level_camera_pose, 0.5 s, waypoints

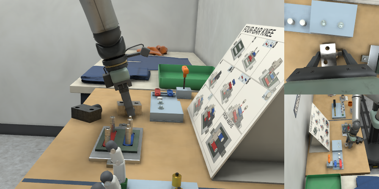R -29 263 858, 29 96 4, 16 0 -99, 73. Camera 282, 1 25 97, 100 -4 0
R493566464529596504516500401073

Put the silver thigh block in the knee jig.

R493561463529596502508500400055
